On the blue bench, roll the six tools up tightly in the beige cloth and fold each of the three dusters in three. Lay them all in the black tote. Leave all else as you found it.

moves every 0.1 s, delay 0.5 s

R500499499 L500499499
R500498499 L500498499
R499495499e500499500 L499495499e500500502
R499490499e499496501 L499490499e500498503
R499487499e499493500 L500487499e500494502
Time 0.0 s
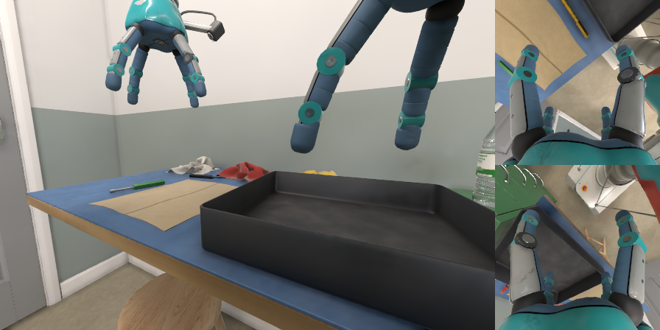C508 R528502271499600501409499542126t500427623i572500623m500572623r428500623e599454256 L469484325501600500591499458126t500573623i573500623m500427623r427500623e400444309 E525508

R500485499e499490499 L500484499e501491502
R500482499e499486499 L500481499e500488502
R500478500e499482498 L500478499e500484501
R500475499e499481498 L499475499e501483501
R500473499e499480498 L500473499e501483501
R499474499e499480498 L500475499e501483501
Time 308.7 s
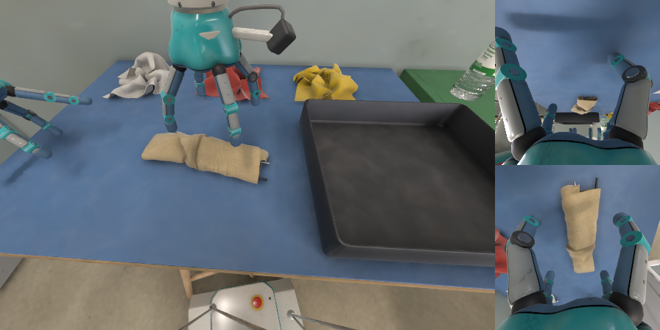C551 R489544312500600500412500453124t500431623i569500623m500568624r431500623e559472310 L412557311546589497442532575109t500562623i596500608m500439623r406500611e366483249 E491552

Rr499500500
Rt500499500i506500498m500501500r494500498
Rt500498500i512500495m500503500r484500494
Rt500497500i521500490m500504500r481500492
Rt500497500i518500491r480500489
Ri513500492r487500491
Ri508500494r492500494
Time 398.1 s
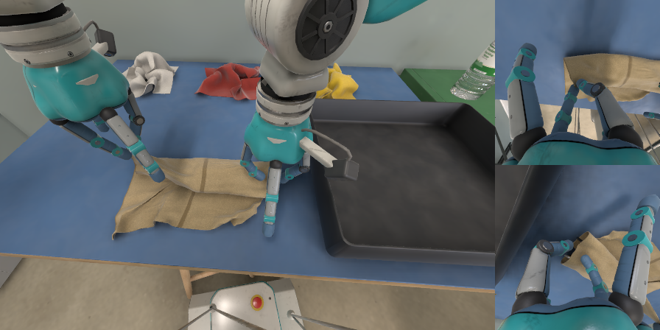C551 R511563295500600500401500513020t500482623i593500612m500515622r404500609e576481309 L456548298500600500563500578000t500507625i575500622m500495627r425500622e389482275 E491552

hold
R501502500m500507503
R501503500m500507504
R501504499m500508504
R501506499m500509504
R500505499m500508503
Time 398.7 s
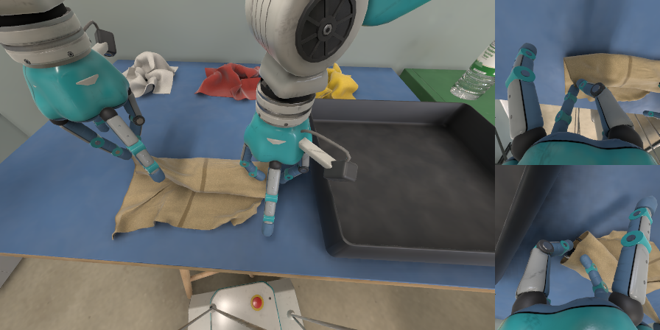C551 R511564295499600500401499513020t500482623i592500612m500515622r404500609e576481309 L456548298500600500563500578000t500507625i575500622m500495627r425500622e389482275 E491552

hold
R500501499e497497501
Re497497501
R500501500
hold
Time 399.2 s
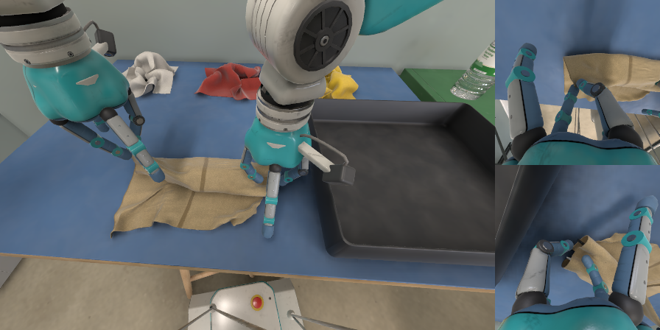C551 R511565295500600500401500513023t500482623i592500612m500519624r404500609e576483308 L456548298500600500563500578000t500507625i575500622m500495627r425500622e389482275 E491552

hold
Rm500505501
Rt500503500m500499501
Rt500505500m500495500
Rt500505500m500495500
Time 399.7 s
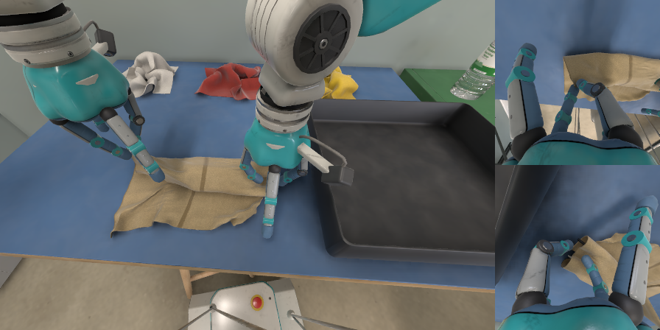C551 R511566295499600500401499513023t500482623i592500612m500518624r404500609e575482309 L456548298500600500563500578000t500507625i575500622m500495627r425500622e389482275 E491552

Rt500505500m500494500
R502501499t500505500m500494500
Rt500505500m500494500
Rt500505500m500499499
Rt500505500
Rt500505500
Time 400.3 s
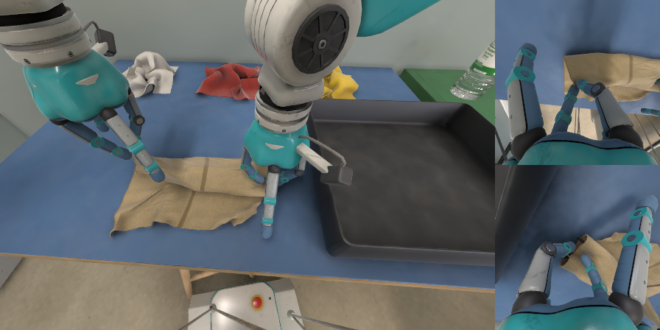C551 R511566295499600500401499513014t500487623i592500612m500514624r404500609e575482309 L456548298500600500563500578000t500507625i575500622m500495627r425500622e389482275 E491552

Rt500505500
Rt500505500
Rt500503498m500498499
Rt500507495i503500498m500489495r501500501
Rt500512492i499500500m500482491r504500503
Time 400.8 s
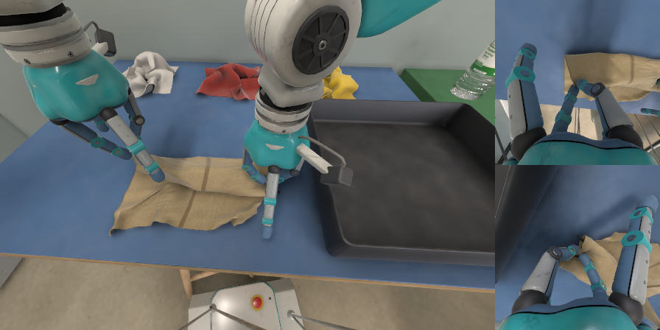C551 R511566295499600500401499513004t500495623i592500612m500512623r404500609e575482309 L456548298500600500563500578000t500507625i575500622m500495627r425500622e389482275 E491552

Rt500513491i497500503m500481489r506500505
Ri495500504
Ri495500504r505500504
Ri494500504r505500504
R502499499r506500504
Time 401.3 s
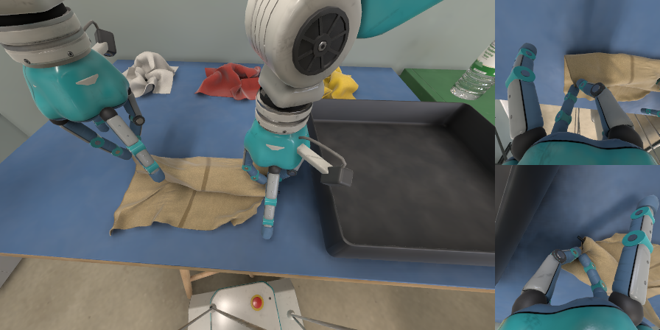C551 R511566295500600500401500513000t500498623i593500612m500511622r405500610e575482309 L456548298500600500563500578000t500507625i575500622m500495627r425500622e389482275 E491552

Ri496500503
Ri495500503
Ri496500502r503500502
Ri499500500r504500502
Ri499500500
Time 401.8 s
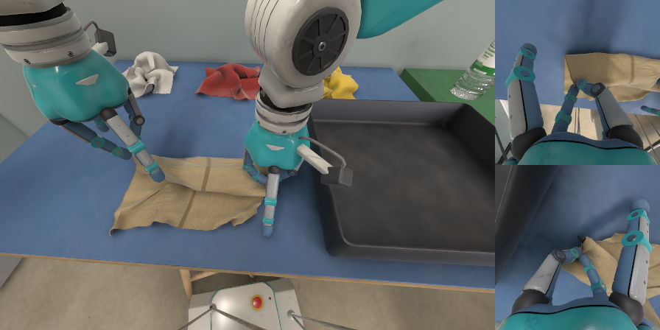C551 R512566295500600500401500513000t500499623i585500617m500511622r414500617e575482309 L456548298500600500563500578000t500507625i575500622m500495627r425500622e389482275 E491552

Ri497500501
Ri496500502r503500501
Ri496500502r503500501
Ri496500502r504500502
hold
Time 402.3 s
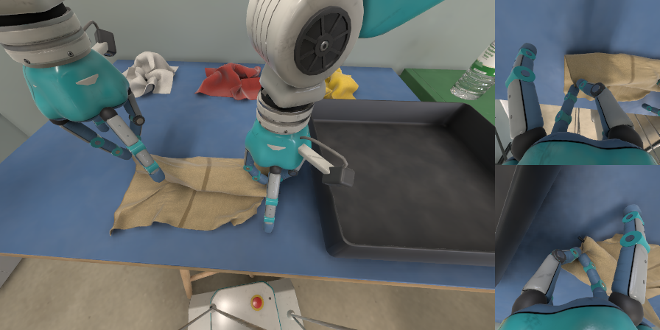C551 R512566295500600500401500513000t500499623i579500620m500511622r420500620e575482309 L456548298500600500563500578000t500507625i575500622m500495627r425500622e389482275 E491552

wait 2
R501498499
R501497499
R500494500
R500492500
R500492500
R500492500
R500493500
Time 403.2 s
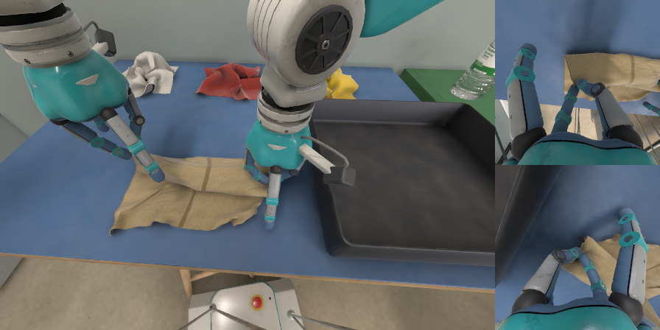C551 R512565295500600500401500513000t500499623i575500622m500511622r424500622e576481309 L456548298500600500563500578000t500507625i575500622m500495627r425500622e389482275 E491552

R500494499
R500494499
R500495499
hold
hold
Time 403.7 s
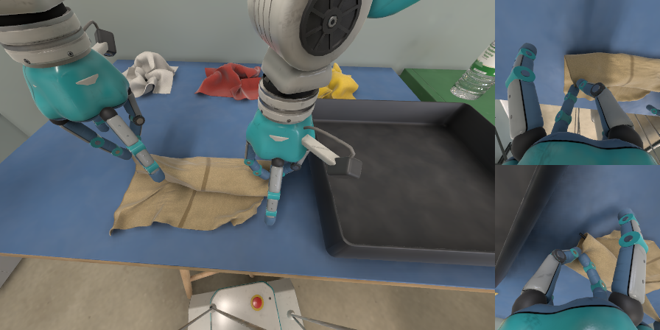C551 R512562295500600500401500513000t500499623i575500622m500511622r424500622e576479309 L456548298500600500563500578000t500507625i575500622m500495627r425500622e389482275 E491552

hold
R500497500 L500498501
R500495502 L500498503500502500500
R500493503 L500498504500503500500
R500492504 L500498506500504500500
R500491504 L500498507500504500500
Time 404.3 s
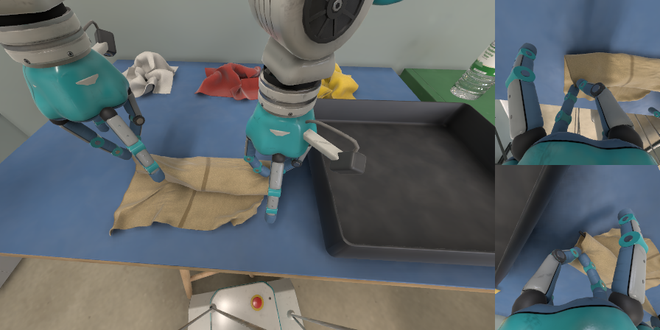C551 R512561295500600500401500513000t500499623i575500622m500511622r424500622e576478309 L456548298500600500563500578000t500507625i575500622m500495627r425500622e389482275 E491552

R499491504 L500498507501503500500
R499492505 L500498506501503500500
R500492506 L499499506500504500500
R500493506 L500500507500504500500
R499494506 L500500507500503500500
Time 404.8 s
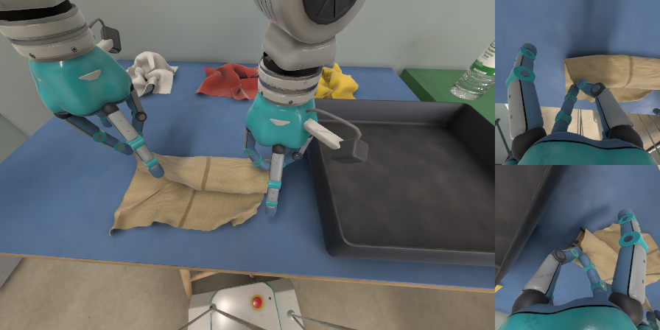C551 R512557297500600500401500513000t500499623i575500622m500511622r424500622e577476310 L456548301500600500567500574000t500507625i575500622m500495627r425500622e390481275 E491552

R500495507 L500500506500503500500
R500495508 L500500506
R500496508 L499501506500502500500
R500496508 L499501506500503500500
R500496508 L499500506
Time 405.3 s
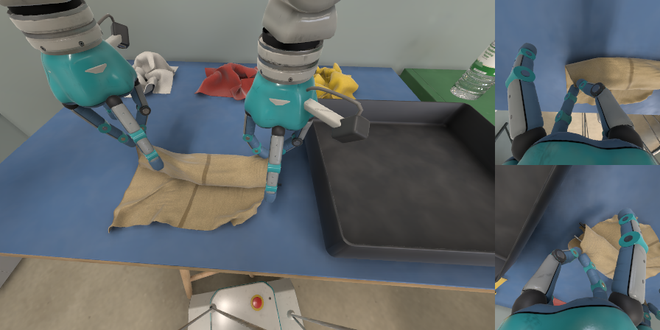C551 R511554300500600500401500513000t500499623i575500622m500511622r424500622e577474310 L456549305500600500572500570000t500507625i575500622m500495627r425500622e391481276 E491552

R500496508 L500500506501502500500
R500497507 L500500506501502500500
R500497506 L500500505500502501500
R500497505 L500500504500502500500
R500497503 L500500502
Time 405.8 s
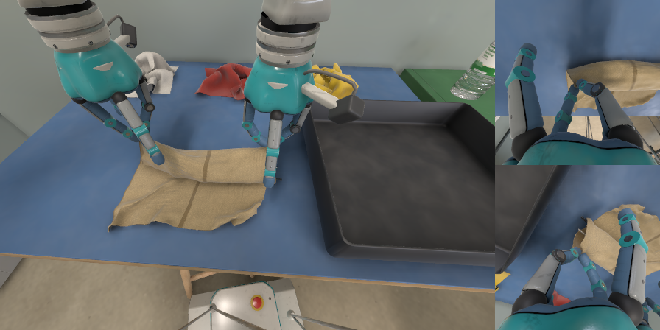C551 R511552305500600500401500513000t500499623i575500622m500511622r424500622e578472310 L456550308500600500575500566000t500507625i575500622m500495627r425500622e393481277 E491552

R500498501
hold
hold
R500501506 L500501506
R500504513 L500504512
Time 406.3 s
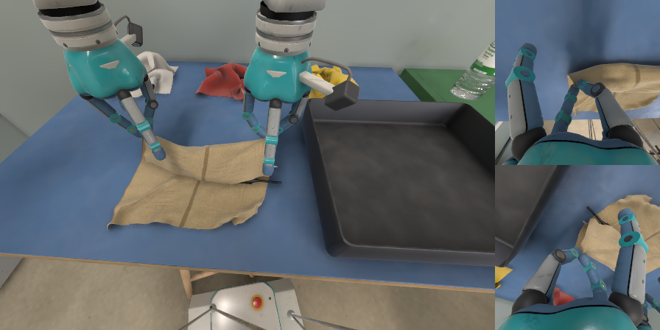C551 R509552311500600500401500512000t500499623i575500622m500511622r424500622e576472313 L453551313500600500576500565000t500507625i575500622m500495627r425500622e392482279 E491552

R500510516 L500509516
R501514517 L499512517
R501513513 L499512513
R500509508500500500500 L500509509
R500505503 L500504504
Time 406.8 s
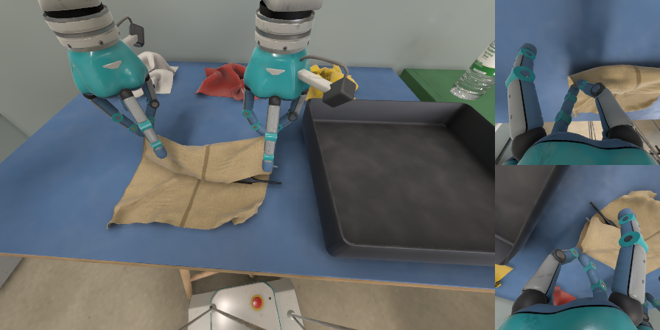C551 R511553312500600500401500513000t500499623i575500622m500511622r424500622e578472310 L456552314500600500577500564000t500507625i575500622m500495627r425500622e395482278 E491552

hold
hold
hold
R500501504 L500502503
R500504508 L500505508
